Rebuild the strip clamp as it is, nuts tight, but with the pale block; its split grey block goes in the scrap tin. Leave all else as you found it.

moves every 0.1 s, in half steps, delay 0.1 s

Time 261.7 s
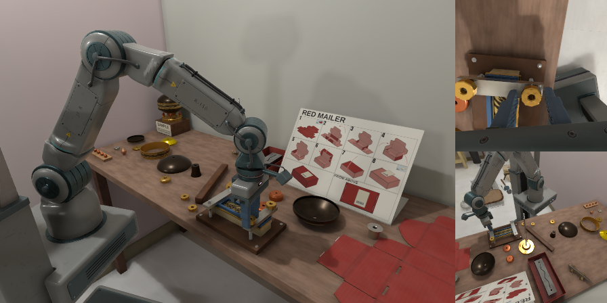C524 R513615400500600500456500410037e437513413

R500500500500388500500
R499500502500388500500
R500500500500390500500
R501500498502390501500
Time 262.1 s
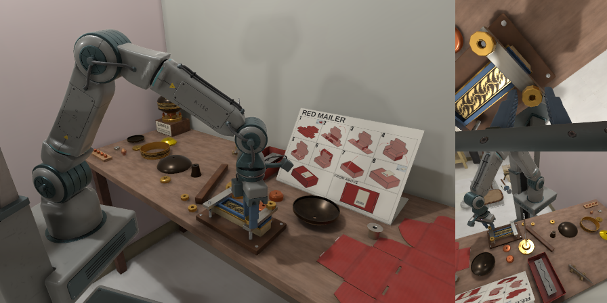C524 R513615400500600500532500405037e436513407

R500500500502388501500e495506467
R500500500500388500500
R498500499500390500500
R499500502500396500500
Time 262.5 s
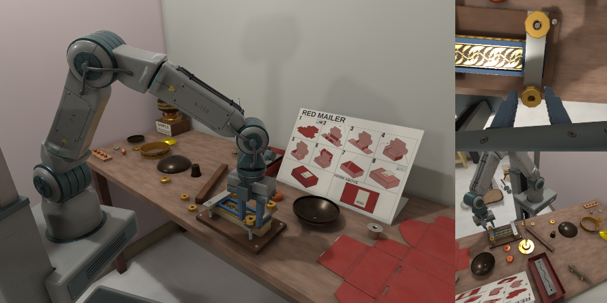C524 R513615399500600500589500454037e435514402

R500500500502432501500
R500500500500472500500
hold
hold
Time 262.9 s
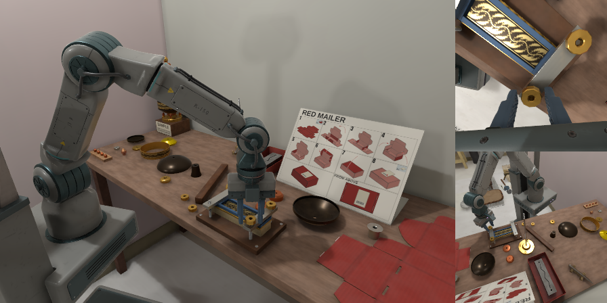C524 R513615400500600500600500502037e435515398

hold
hold
R501500498500498500500
R501500498500496500463
R501500498
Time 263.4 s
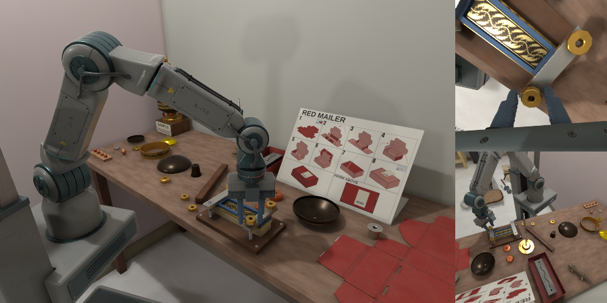C524 R513615400500600500600500502037e435515399

hold
hold
R500500500500506500500
R500500500500542500500
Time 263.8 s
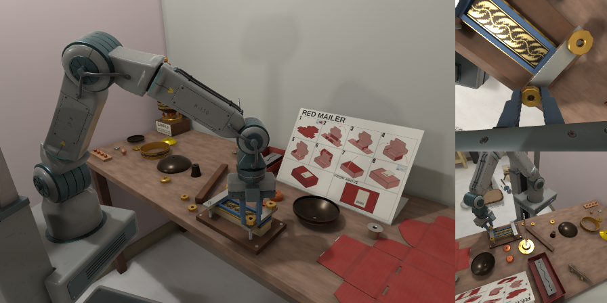C524 R513615399500600500600500503026e435515398

R500500500500582500500
R500500500500606500500e502496521
R500500500500612500500
R500500500500612500500
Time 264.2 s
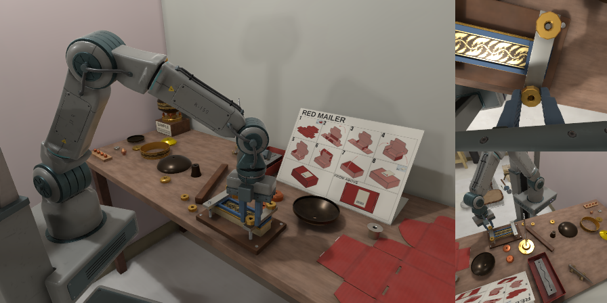C524 R513615399500600500587500450026e436514402

R500500500498612499500
R500500500498612499500
R500500500498612499500
R500500500498612499500
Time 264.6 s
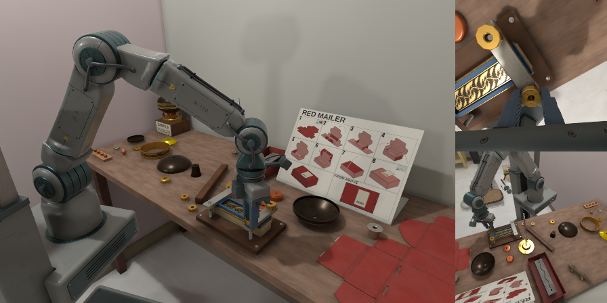C524 R513615399500600500526500403026e436513407

R500500500498610501500e504498522
R501500498498610501500
R501500498498612501500
R501500498498612501500
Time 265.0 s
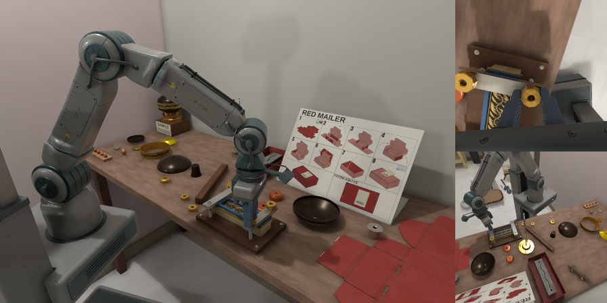C524 R513615399501600501452501413026e437513412

R501500498498612501500
R501500498498612501500
R500500500498612501500
R500500500498612501500e508504523
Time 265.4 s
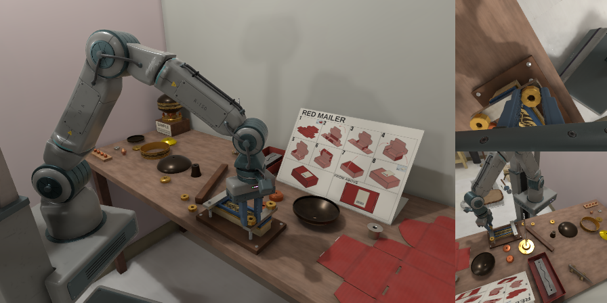C524 R513615400501600501407501463026e438513418

R500500500499612504500
R501500498499612502500
R501500498499612502500
R501500498499612502500
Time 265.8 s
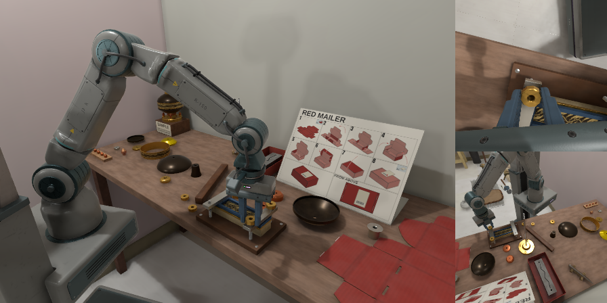C524 R513615400501600500412501547026e439513423

R500500500499612502500
R500500500499612502500
R500500500499610502500e512510524
R501500498501606502500
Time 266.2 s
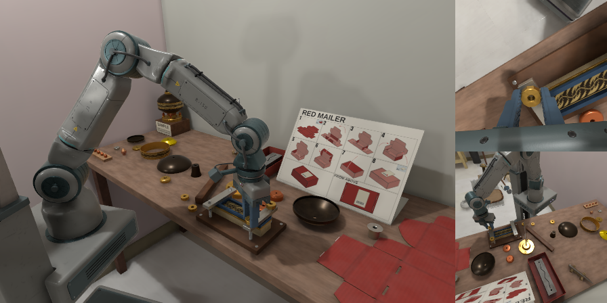C524 R513615399501600500461501592026e441515429

R501500498501594502500
R501500498499566502500
R500500500499536502511
hold
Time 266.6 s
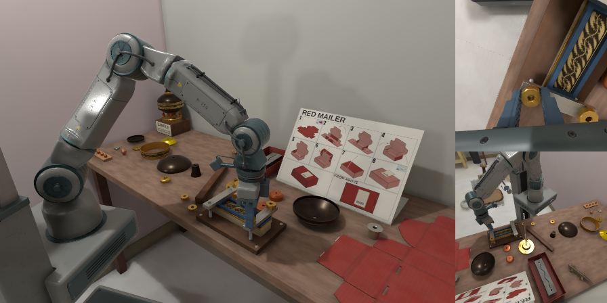C524 R513615399501600500526500597026e442516434

Re504504507
hold
R498500499500492500500
R498500499502458501500
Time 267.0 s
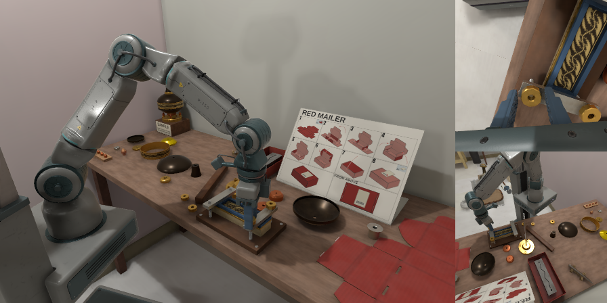C524 R513615399500600500529500596037e443517435

R498500499502418501500
R500500500500394500500
R500500500500388500500
R500500500500388500500
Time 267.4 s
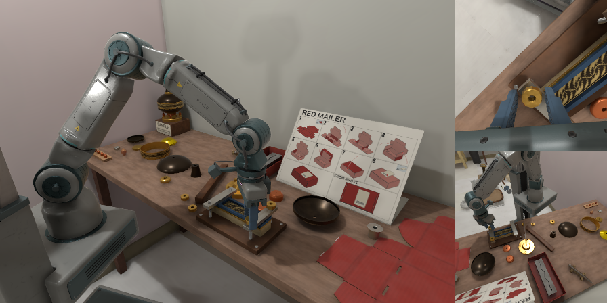C524 R513615399500600500473500596037e442516431

R501500498502388501500
R500500500502390501500
R500498500502390501500
R499498502502390499500e491492466
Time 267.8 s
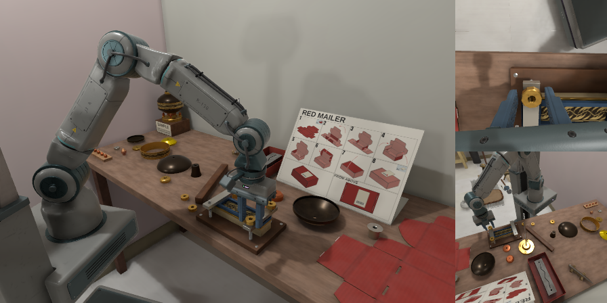C524 R513615399500600500414500550037e440514426

R500500500502388501500
R500500500500388500500
R500500500500388500500
R500500500500390500500
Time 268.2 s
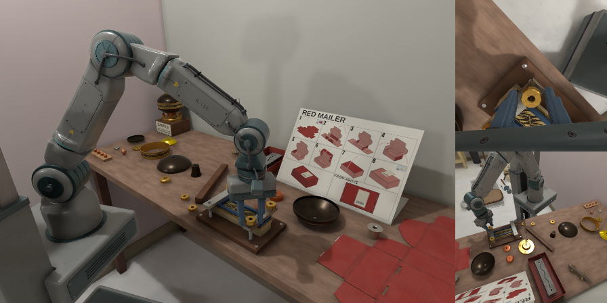C524 R513615400500600500403500475037e439513420

R500500500502390501500
R499500502502390501500
R498498499502388501500e490500468
R501500498500388500500
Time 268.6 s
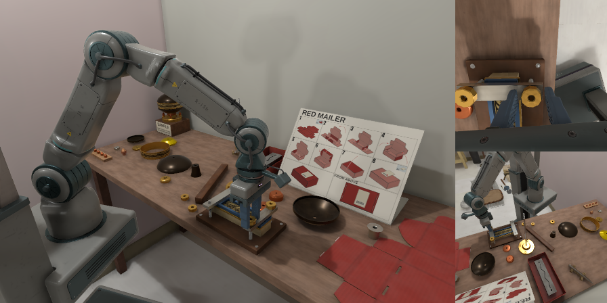C524 R513615399500600500447500415037e438513415

R501500498500388500500
R499500502502390501500
R499500502502390501500
R500500500502390501500
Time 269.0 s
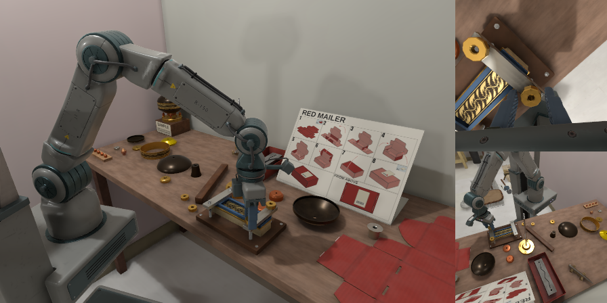C524 R513615399500600500522500402037e437513410

R500500500500388500500e494502469
R500500500501388498500
R500500500502388501500
R500500500502390501500
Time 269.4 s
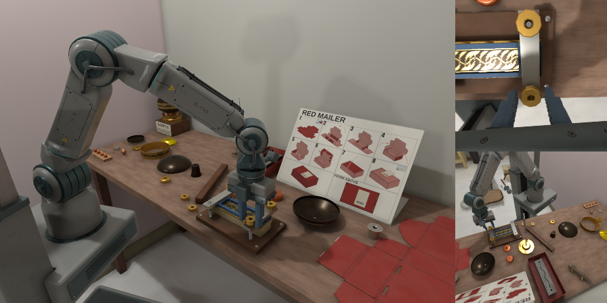C524 R513615399500600500584500446037e436514404

R500500500500396500500
R498500499500432500500
R500500500500472500500
hold
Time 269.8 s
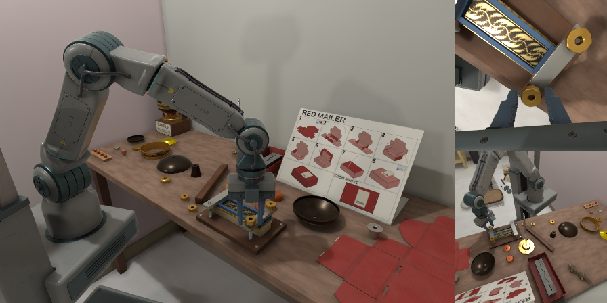C524 R513615399500600500600500502037e435514399

hold
hold
R500500500500500500463
hold
hold
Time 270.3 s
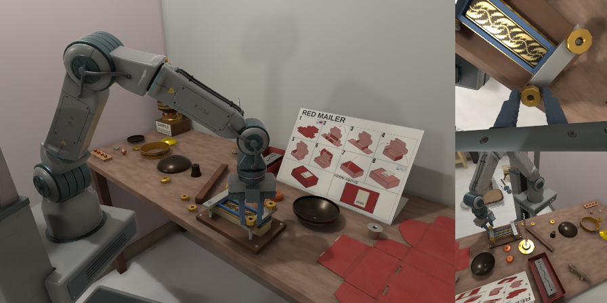C524 R513615399500600500600500502027e435515399

hold
R500500500500524500500
R500500500500564500500
R500500500498598499500
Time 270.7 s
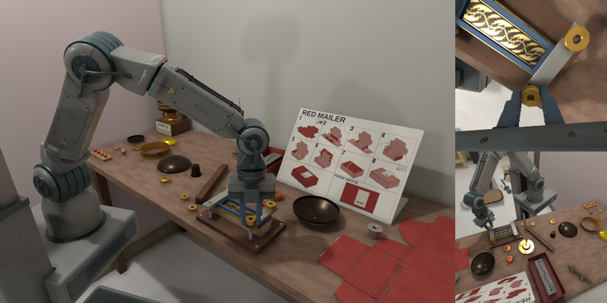C524 R513615399500600500600500491026e436515400

R500500500498610499500e502496523
R500500500498610499500
R500500500498610499500
R500500500498612499500
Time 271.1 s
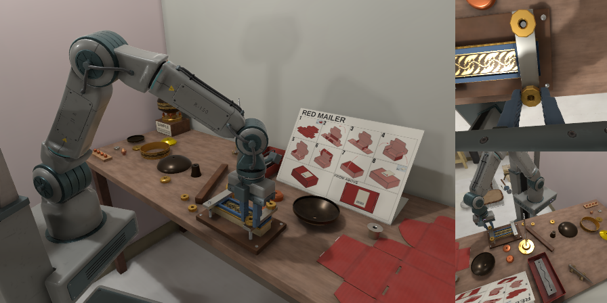C524 R513615399500600501567500426026e436514404

R500500500498612499500
R500500500498610501500
R500500500498610501500
R501500498498612501500
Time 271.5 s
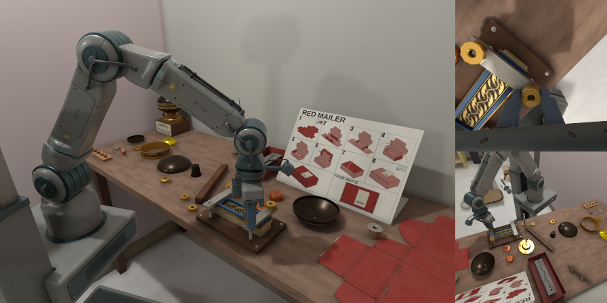C524 R513615399501600501496501400026e437513410

R501500498498612501500e506500523
R501500498498612501500
R501500498497610503500
R501500498497610503500
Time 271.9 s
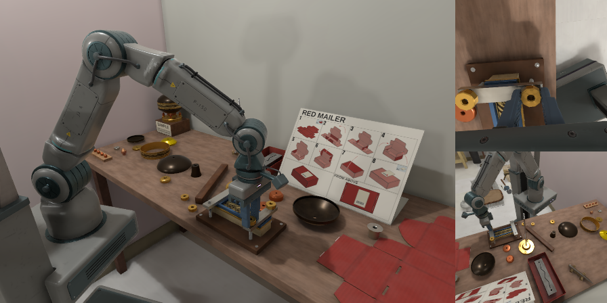C524 R513615400501600501427502431026e437513415

R501500498497612503500
R501500498499612504500
R501500498499612504500
R501500498499610504500e510506524
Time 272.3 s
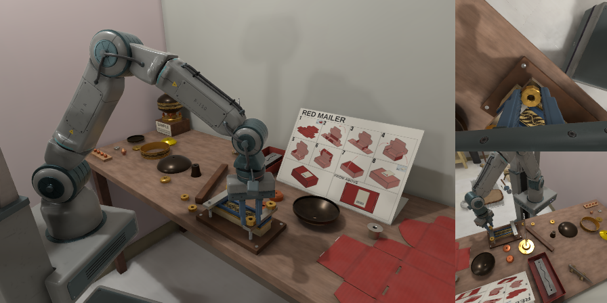C524 R513616400501600501400501502026e439513421

R501500498499610504500
R499500498499610504500
R499500498499612504500
R499500498499612502500
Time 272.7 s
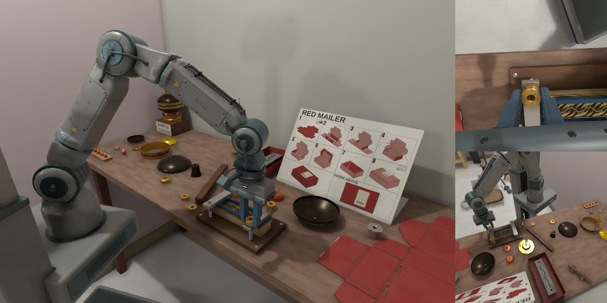C524 R513616400501600500429501571026e440514426

R499500498499612502500
R498500499501608502500e510510524
R498500499501602502500
R498500499501582502500
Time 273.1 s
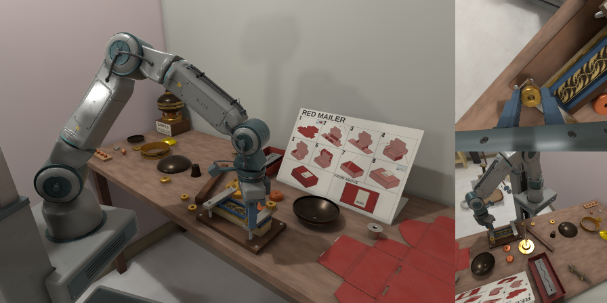C524 R513616399501600500498500600026e442516432

R498500499501550502500
R498500499501522502511
hold
hold
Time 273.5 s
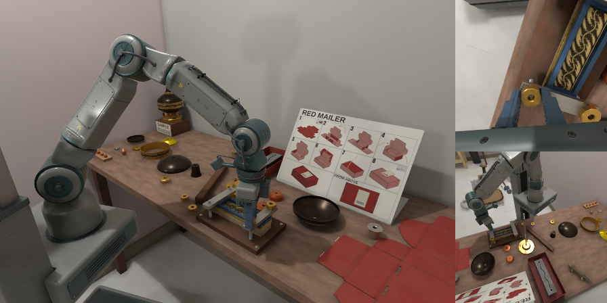C524 R513616399500600500529500596038e443517436

R500500500500500500500
R500500500500476500500
R500498500500436500500
R500498500502402501500
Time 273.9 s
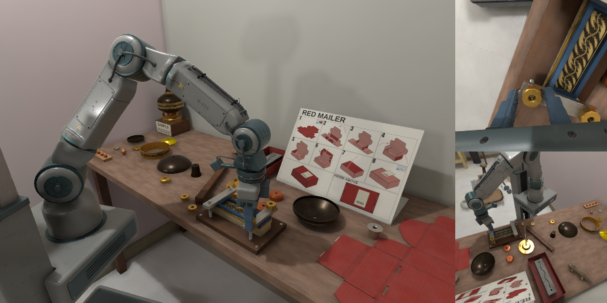C524 R513616399500600500525500597037e443517435

R500500500502390501500
R500502500500390500500
R500500500500390500500e489490466
R500498500500388500500
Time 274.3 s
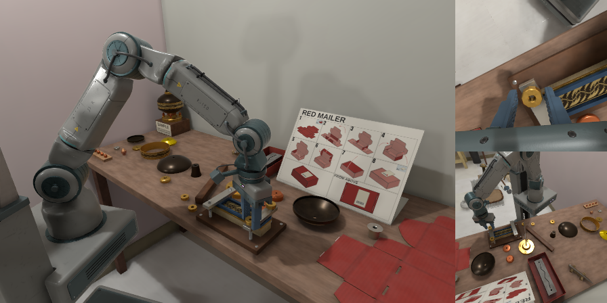C524 R513616399500600500447500585037e442516430

R500498500502388501500
R499500502502390501500
R500500500502390501500
R498500499502388501500
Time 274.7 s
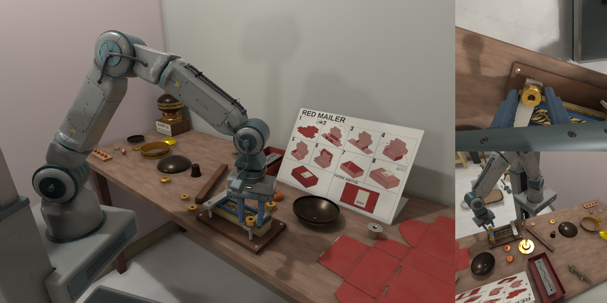C524 R513616399500600500403500524037e440514423

R500500500502388501500
R500500500501390498500
R500500500501390498500e492496469
R500500500500388500500
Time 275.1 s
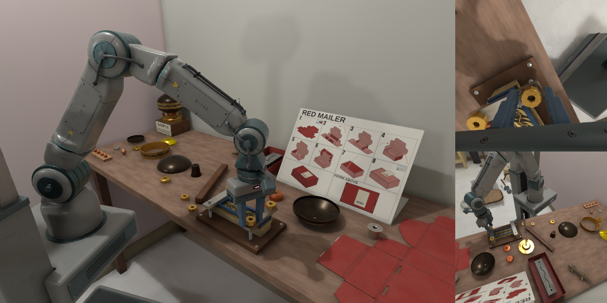C524 R513616399501600500414500449037e439513418

R500500500502388501500
R500500500502390501500
R498500499500390500500
R500500500500388500500
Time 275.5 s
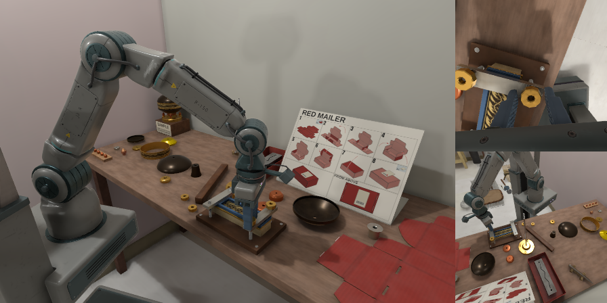C524 R513616399500600500474500403037e438513413

R500500500500388500500
R500500500500390500500e495502467
R500500500500390500500
R500500500502388501500
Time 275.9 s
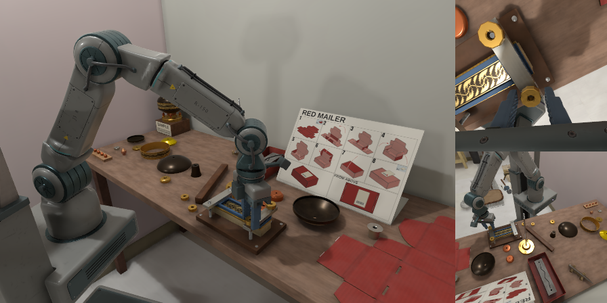C524 R513616399500600500549500413037e437513407

R500500500502388501500
R500500500500390500500
R500500500500390500500
R499500502500412500500
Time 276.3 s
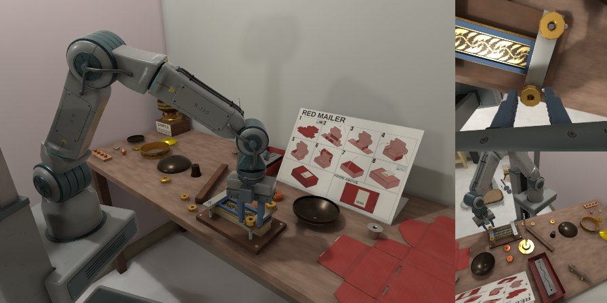C524 R513616399500600500596500472037e436514402

R500500500500452500500
hold
hold
hold
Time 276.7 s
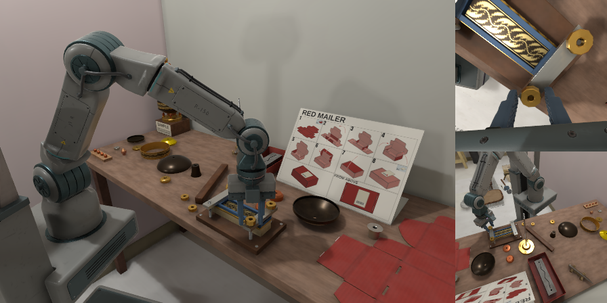C524 R513616399500600500600500503037e436514399

R500498500500502500462
hold
hold
hold
R500500500500524500500
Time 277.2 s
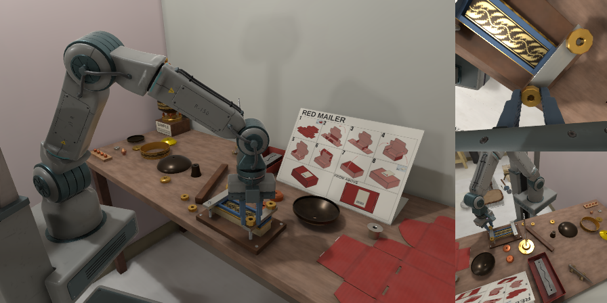C524 R513616399500600500600500502026e436514399

R500500500500568500500
R500500500500602500500e502496521
R500500500500616500500
R500500500498616499500
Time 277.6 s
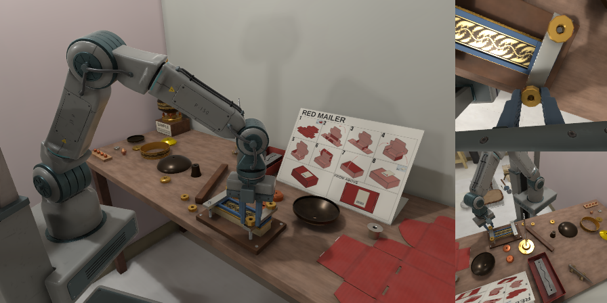C524 R513616399500600500593500463026e436514402

R500500500498618499500
R500500500498618499500
R500500500498618499500
R500500500498616501500e504500524
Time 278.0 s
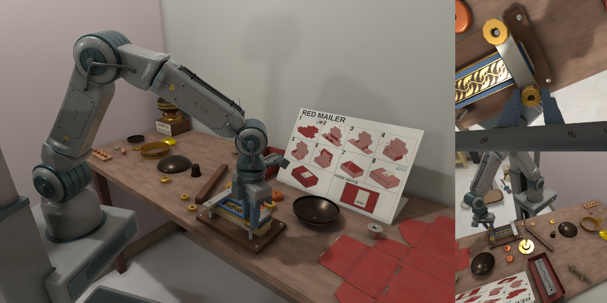C524 R513616399500600501537500407026e437513408

R501500498498616501500
R501500498498618501500
R501500498498618501500
R501500498498618501500
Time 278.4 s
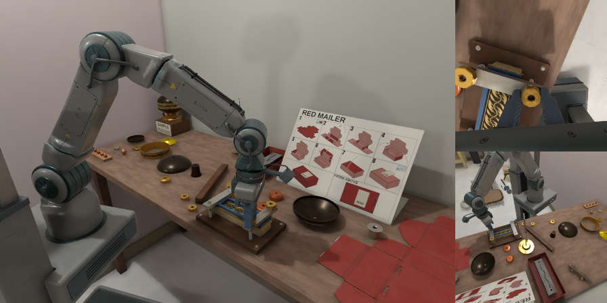C524 R513616400501600501458501409026e437513413

R501500498498618501500
R501500498497618503500
R501500498497618503500e509504526
R501500498499618504500
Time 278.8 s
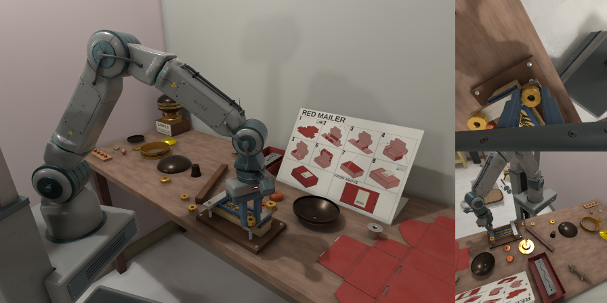C524 R513616400501600501405501469026e438513419

R501500498499616504500
R501500498499592504500
R501500498499552502500
hold
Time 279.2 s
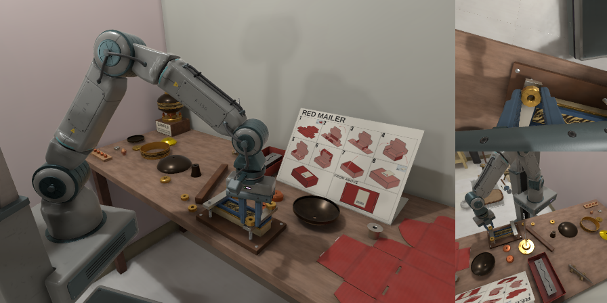C524 R513616400501600500409501542026e440514424

hold
hold
R501500498499502502513
hold
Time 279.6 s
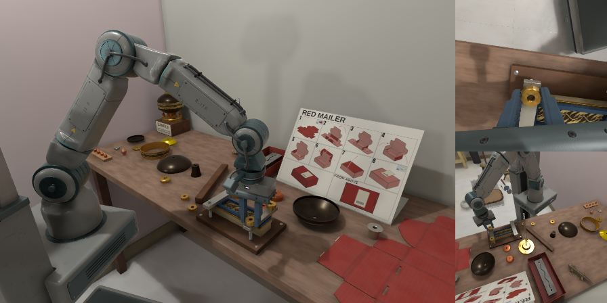C524 R513616400501600500412501548026e440514425

R498500499
hold
R498490501
R500472500
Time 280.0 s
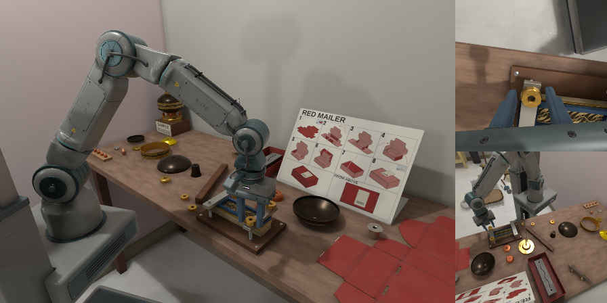C524 R513616399500600500413500549039e440514425

R513460514500494500503
R533460536500484500500
R554472559500474500500
R565488572500470500500
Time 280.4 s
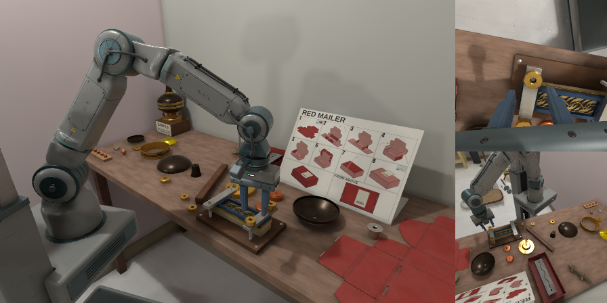C524 R517608404500600500410501543042e439513426

R560510567500472500500
R544532550500478500500
R525542528502484501500
R511538512
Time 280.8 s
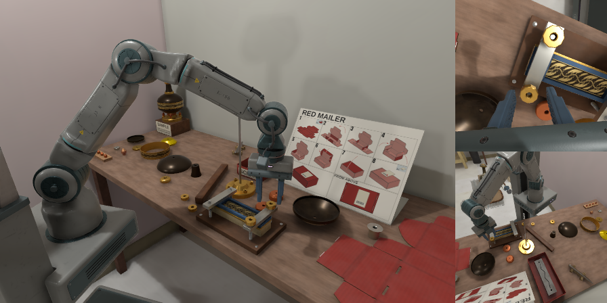C524 R527611416500600500403500526042e446519430

R502524501
R498510499
hold
hold
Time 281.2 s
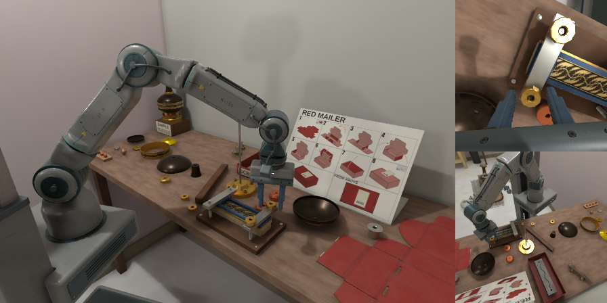C524 R528616417500600500403500524042e449521430

R500500500500500500460
R500500500498500499460
R500500500500500500472
hold
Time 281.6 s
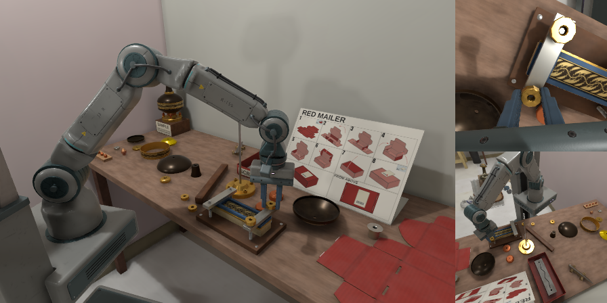C524 R528616417500600500403500524026e449521430

R500500500500506500500
R500500500500530500500
R500500500500556500500e502502509
R500500500498572499500
R500500500498572499500
